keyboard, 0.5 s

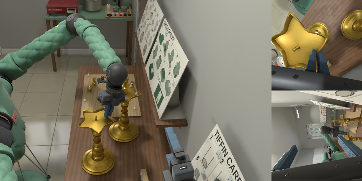R 124 553 499, -20 -7 98, 14 99 10, 110. L -82 799 890, -18 98 -11, 82 22 53, 5. Camera 1087, 3 59 80, 100 -5 0

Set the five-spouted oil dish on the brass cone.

L> f4 x5
